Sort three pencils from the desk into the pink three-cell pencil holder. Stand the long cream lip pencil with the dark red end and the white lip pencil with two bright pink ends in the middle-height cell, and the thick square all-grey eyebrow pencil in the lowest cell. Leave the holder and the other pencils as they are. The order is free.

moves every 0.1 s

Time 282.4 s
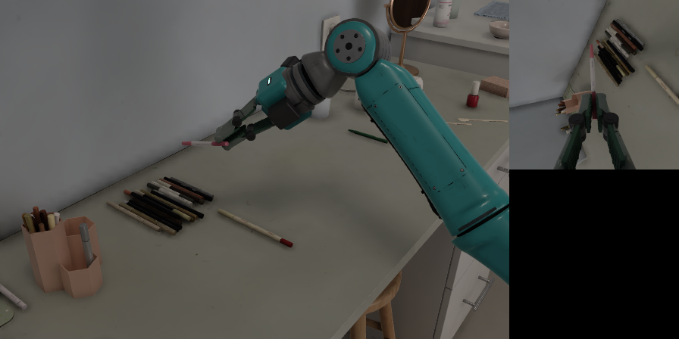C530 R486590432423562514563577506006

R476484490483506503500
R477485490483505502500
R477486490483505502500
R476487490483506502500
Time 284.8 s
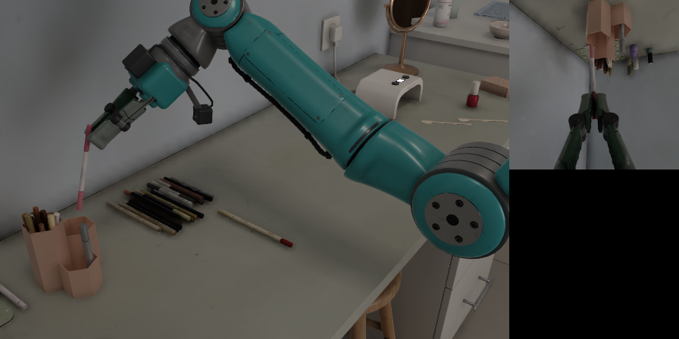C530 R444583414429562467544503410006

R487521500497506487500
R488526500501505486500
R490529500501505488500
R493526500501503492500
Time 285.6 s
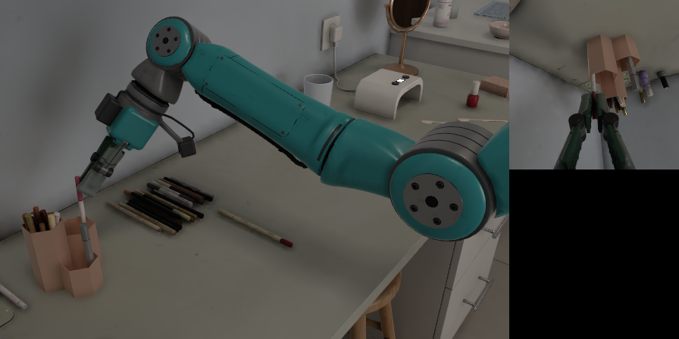C530 R438602415441576472536494407006

hold
hold
R501499500
R501499500500500500516
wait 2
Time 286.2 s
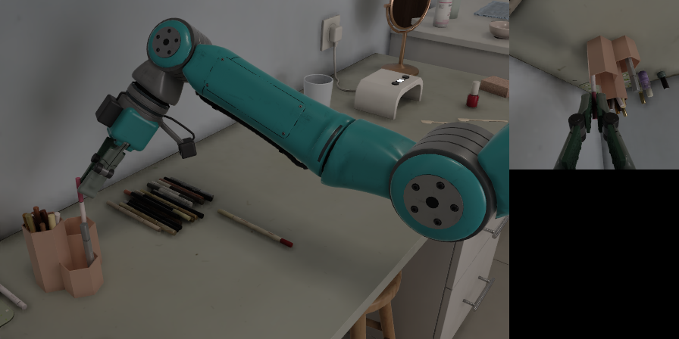C530 R438602415441576473536494407010

hold
hold
hold
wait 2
R504494501506496504500
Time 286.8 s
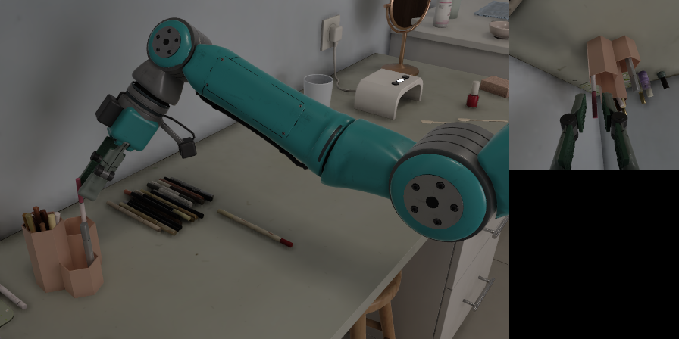C530 R438602415441576473536494407022

R507491503512491508500
R508490504514490509500
R508490504514491508500
R510491504514491507500
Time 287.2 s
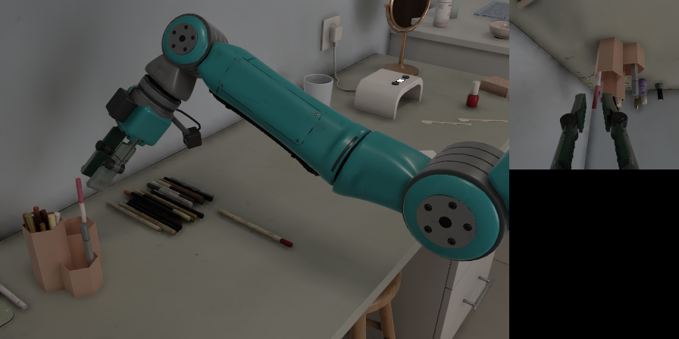C530 R441598417436574479548518414022

R510492504515491507507
R511493503515491506500
R512493503515491506500
R513494503516491505500
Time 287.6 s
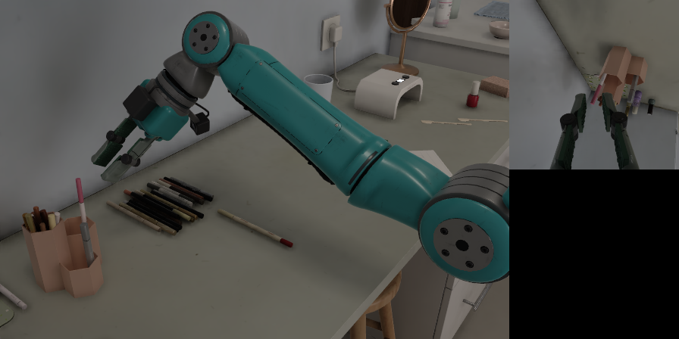C530 R446595419431571487556541428022

R513495502516492505500
R515497502516492504500
R517499502516492503500
R518499502516492503500
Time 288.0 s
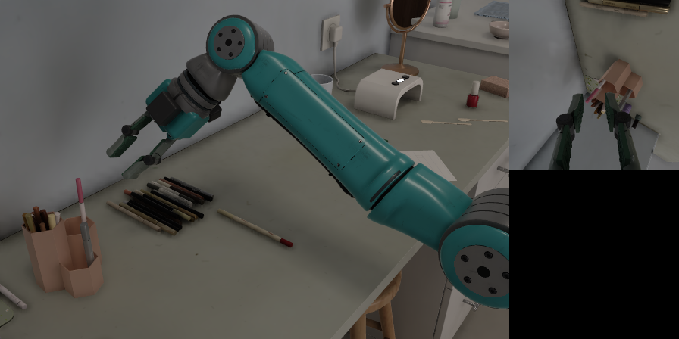C530 R452594420428569495561561449029

R519500502517492503500
R520502502517492502500
R522503501517493501500
R523504501517493500500
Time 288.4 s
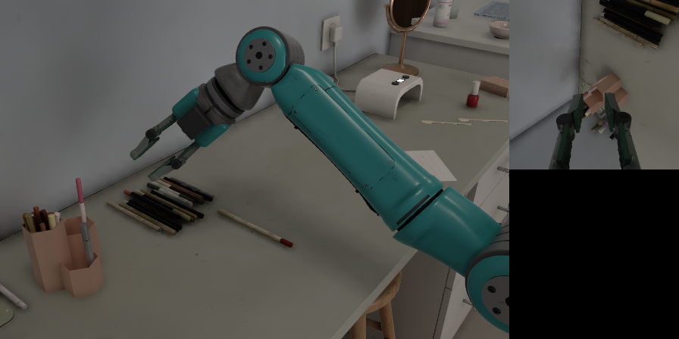C530 R461596421426567505564573474029

R524505500517492500500
R525507500517493499500
R526508500517493498500
R526509500517493498500
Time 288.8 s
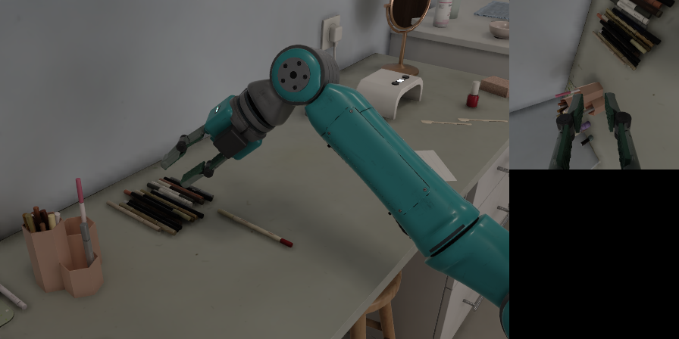C530 R472599421426565513566575502029

R527510500517493498500
R528511500517493497500
R528511499517494496500
R528512499517494495500
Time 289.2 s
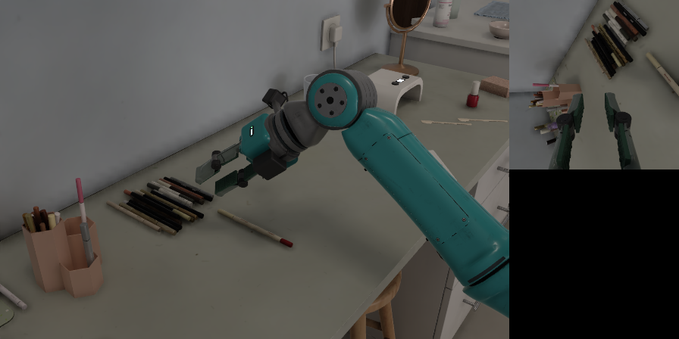C530 R484604421426564523568568528029

R528513499517494495500
R527514499516494495500
R526514499516493494500
R526514498516493493500
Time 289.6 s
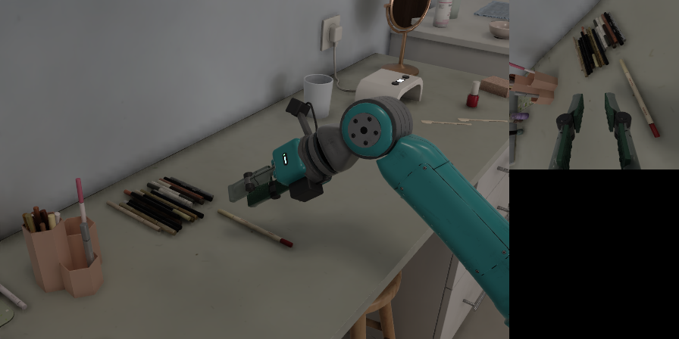C530 R496611421429563532569552551029

R525514498516494493500
R523513498516494492500
R521514498516494491500
R519513498515494491500
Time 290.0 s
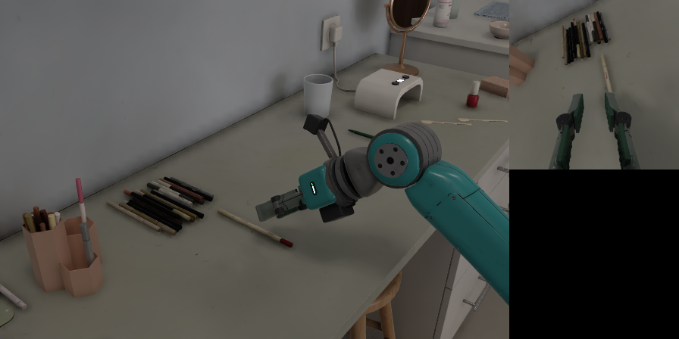C530 R506618420433562540568528568029

R517513498515494491500
R513511498515494490500
R510509498513495490500
R506505499508497494500
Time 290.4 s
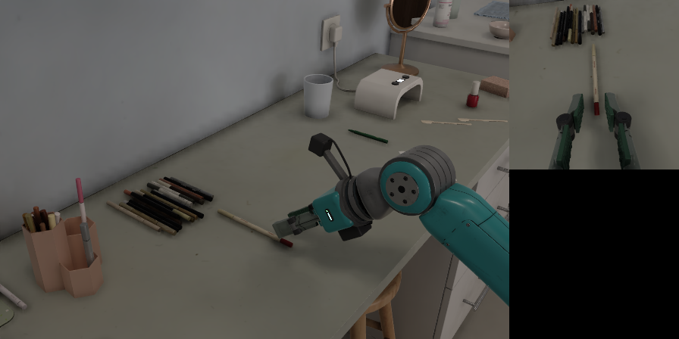C530 R512623420438562548563502578029

hold
hold
hold
R497506502
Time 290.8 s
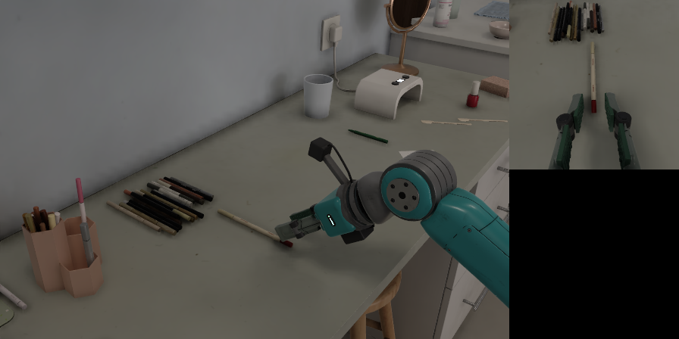C530 R512624420439562549562500578029

R494513505
R495513504
R498509502
R500504500
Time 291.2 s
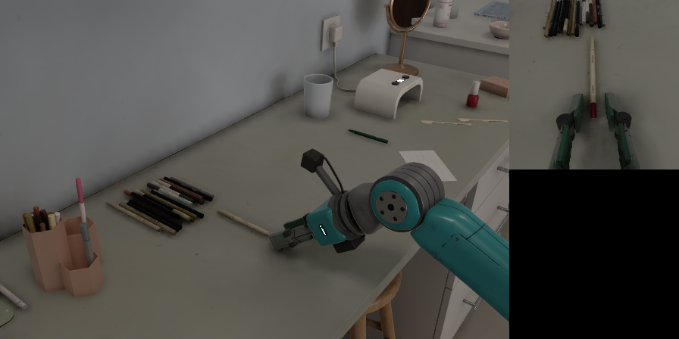C530 R510629422439562549562500578029

hold
hold
R500499500500500500471
hold
hold
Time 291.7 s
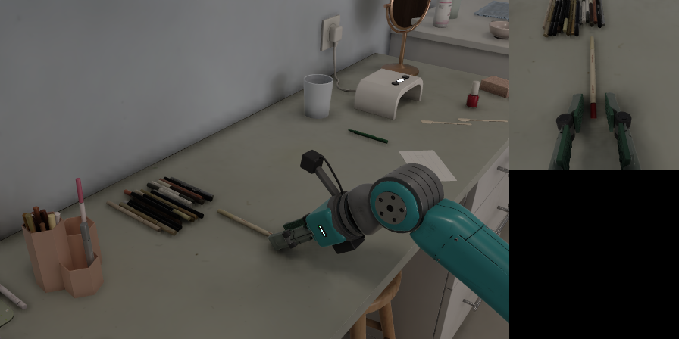C530 R510630422439562549562500578029

R501499499
hold
hold
hold
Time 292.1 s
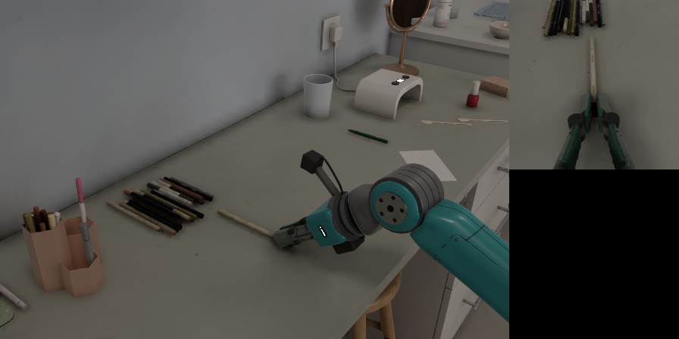C530 R510630422439562549562500578007

hold
hold
hold
R497487499494503505500
R493474498489507509500
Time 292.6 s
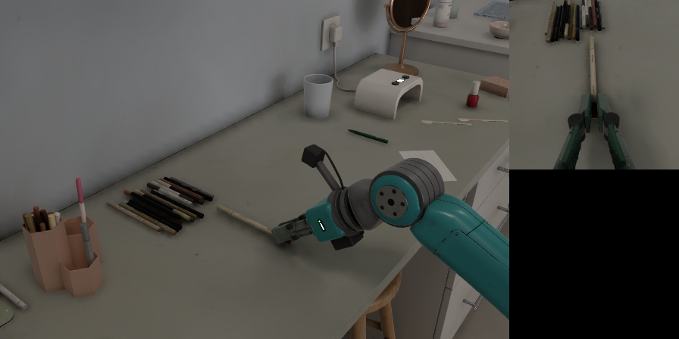C530 R509626421437562548565508576007

R491470497487507509500
R490470497486507510500
R489471496485507510500
R489472495486507509500
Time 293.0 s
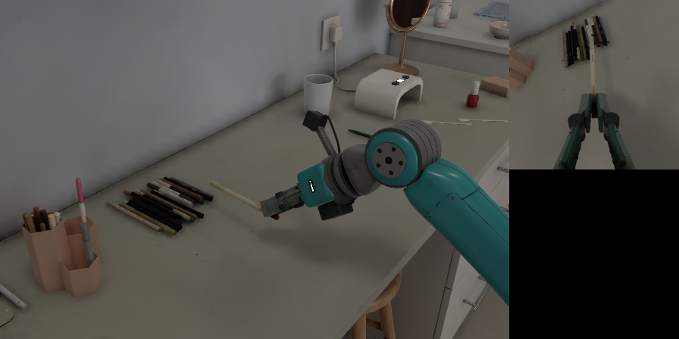C530 R504613420434562541570533563007

R488473493486507509500
R487473492485507509500
R487475492485507508500
R487475492485507508500
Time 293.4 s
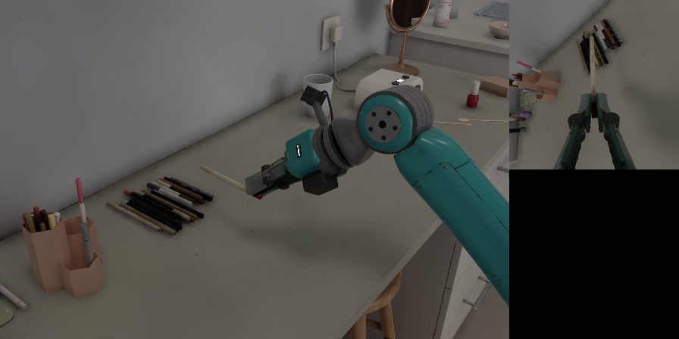C530 R498602417430562535571554545007

R486476492485507508500
R485477491485507507500
R485478491484507507500
R485479490484507506500
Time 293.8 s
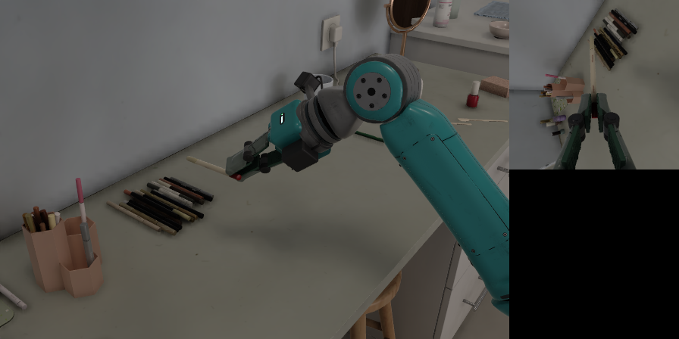C530 R492593413427562528568570522007

R484480490484507506500
R484481491484507506500
R484482491484507505500
R483482490484507505500
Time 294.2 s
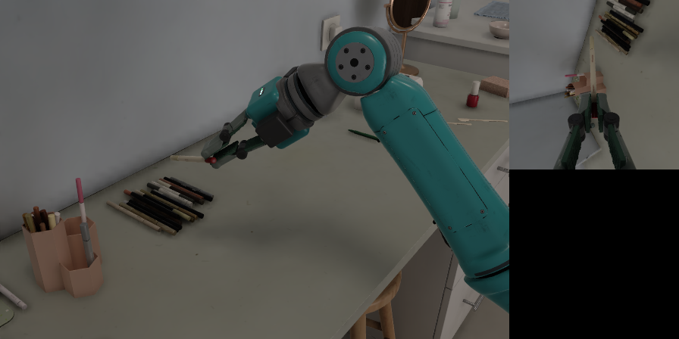C530 R484585409425562521563578495007

R483484491484507505500
R484486492484507504500
R483486492484507504500
R484488493484507504500
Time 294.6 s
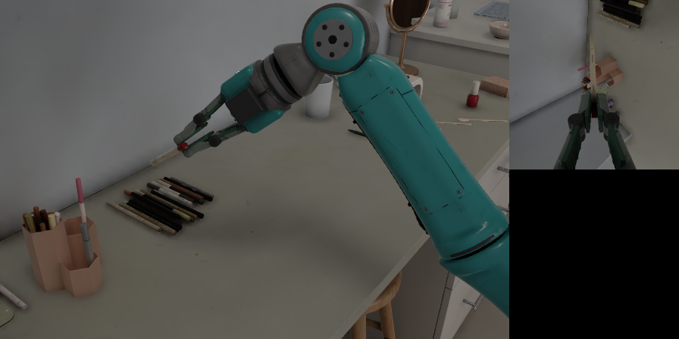C530 R476579405423562514556577469007

R491492496490504502500
hold
hold
hold
R492495492494503500500
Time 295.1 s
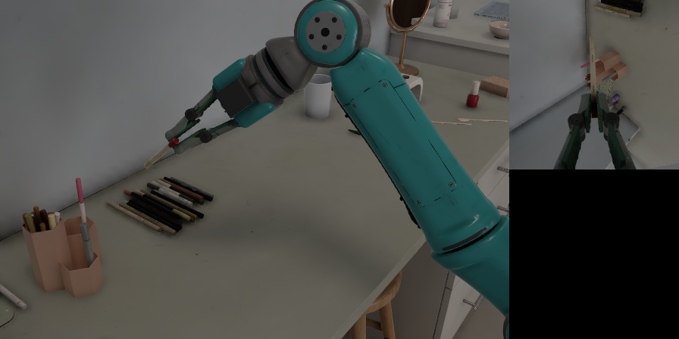C530 R474578404422562512554575463007

R483491484487506501500
R478491484485507500500
R478491488484507500500
R478492493483507500500
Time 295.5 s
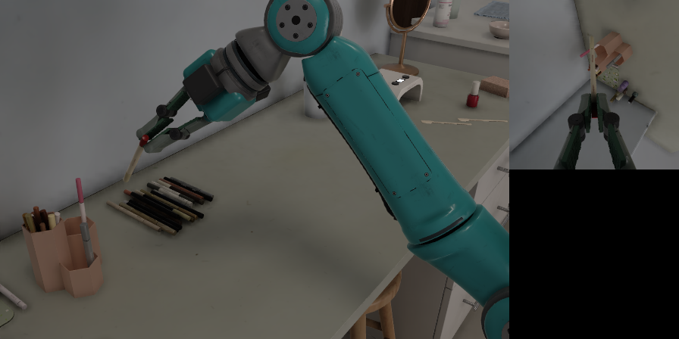C530 R465575398423564506550565442007

R479493497483507501500
R480495501484507501500
R482497504484508501500
R483498507484508501500
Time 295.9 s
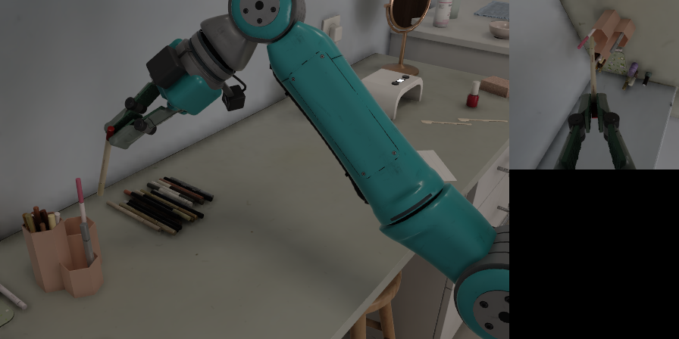C530 R456573399423564498541547422007

R485499510484507500500
R488501513483507500500
R490503514483508501500
R493506515484508501500
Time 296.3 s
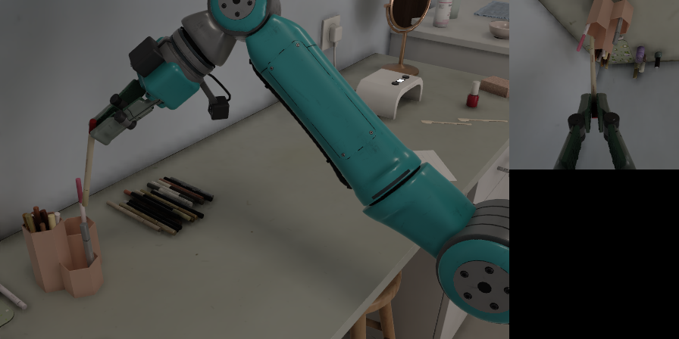C530 R449574404422562490531525408007

R495508515485507500500
R493513511488507495500
R489519507492507490500
R488525504495506489500
